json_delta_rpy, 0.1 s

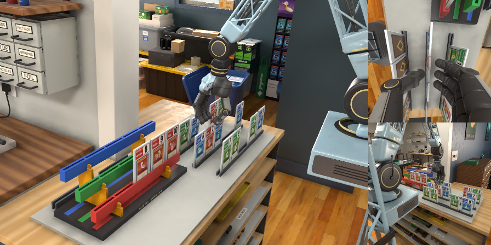R 572 -17 178, 8 0 -100, 99 -7 8, 22, tips 0 -24 175, 30 21 178, 0 22 178, -30 21 178. Base. Camera 92 1245 743, 39 -83 -40, -89 -45 5

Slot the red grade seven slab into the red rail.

{"arm": {"position": {"x": 0.1, "y": 0.0, "z": -5.2}}}
